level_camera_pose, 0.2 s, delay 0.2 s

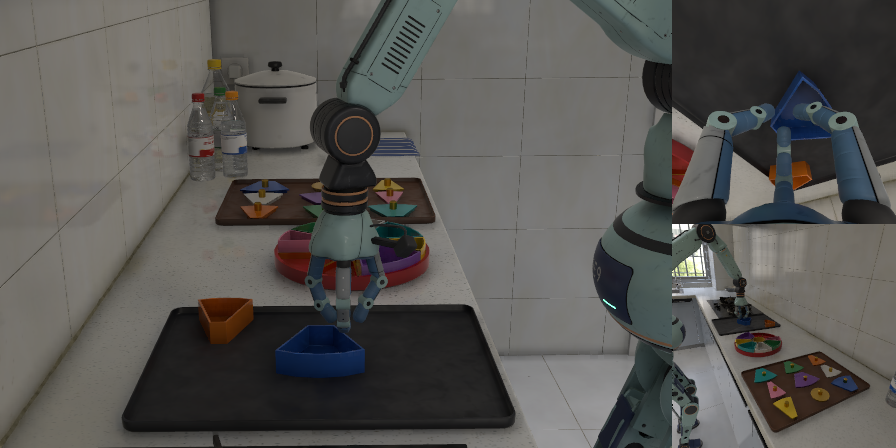R 7 446 996, -1 100 0, -89 0 -46, 25, tips 0 -21 146, 18 11 146, -18 10 147. Base. Camera 514, 0 30 95, 100 1 0
R502612499499600500411500454025t500500500i500500500m500500500 B500500500

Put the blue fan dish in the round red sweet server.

R502612499499600500411499453020t500504500i496498500m505497500
